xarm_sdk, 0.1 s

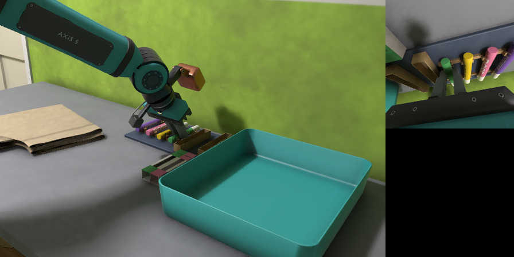R 727 -192 811, 53 -1 -85, 2 100 0, 15. Camera 3 -763 1197, 75 55 -37, 60 -80 2
arm.set_servo_cartesian([727.4, -192.4, 811.1, -179.9, 32.2, 178.7])
arm.set_gripper_position(116)

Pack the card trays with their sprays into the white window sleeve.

arm.set_servo_cartesian([722.3, -200.0, 829.3, -179.8, 32.2, 178.8])
arm.set_gripper_position(94)
